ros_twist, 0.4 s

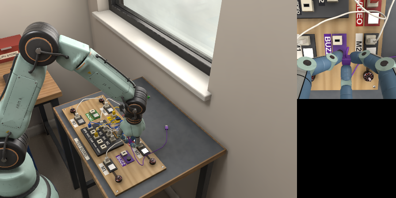R 322 -223 109, 8 22 -97, 62 -78 -12, 13, tips 0 -14 147, 12 7 146, -14 8 147. Base. Camera -279 -744 934, 64 46 -61, 58 -81 0

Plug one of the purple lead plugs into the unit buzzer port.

twist: {linear: {x: -0.010, y: 0.012, z: -0.034}, angular: {x: 0.01, y: -0.01, z: 0.02}}
gripper: {position: 0.000}
thumb: {thumb_x: 0.000, thumb_y: 0.000, thumb_z: 0.000}
index: {index_x: 0.000, index_y: 0.000, index_z: 0.000}
middle: {middle_x: 0.000, middle_y: 0.000, middle_z: 0.000}
cmd_vel: {linear: {x: 0.000, y: 0.000}, angular: {z: 0.000}}
